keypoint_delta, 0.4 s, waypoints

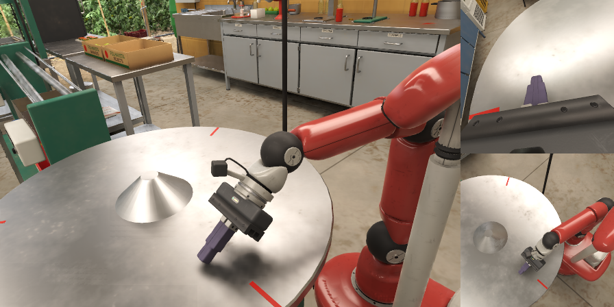R -76 417 402, -65 61 -45, -56 0 83, 0. Camera 1292, -4 48 88, 100 8 0

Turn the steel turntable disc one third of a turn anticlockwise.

R515515506501504502497504511
